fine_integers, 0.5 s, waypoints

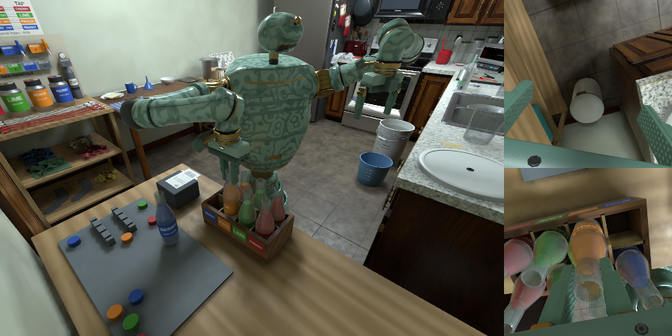R 440 -282 220, 0 0 -100, -85 -53 0, 25. L 427 199 349, 0 0 -100, 0 100 0, 110. Base. Camera 979 -406 615, -79 28 -55, 33 94 0
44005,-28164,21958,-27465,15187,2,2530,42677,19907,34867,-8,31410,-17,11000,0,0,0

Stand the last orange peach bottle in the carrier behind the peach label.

43979,-28174,17864,-27475,15203,23,0,42663,19915,34862,-8,31404,-14,11000,-7,-6,3
